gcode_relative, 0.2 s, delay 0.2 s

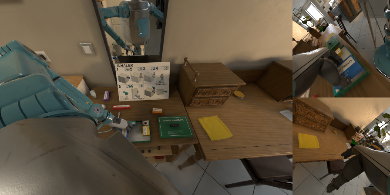R 451 -370 289, 0 0 -100, 100 0 0, 96, tips 15 -12 123, 21 106 124, 4 106 125. L 197 324 56, 1 0 -100, -71 71 -1, 54, tips 15 -11 124, 21 -79 125, 4 -80 125. Base. Head 42 48. Camera 104 53 635, 50 45 -74, 67 -74 0

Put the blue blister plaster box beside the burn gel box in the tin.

T2 G91 G1 X0.6 Y0.8 Z-3.9 A0.1 B0.7 C0.5 S39.2
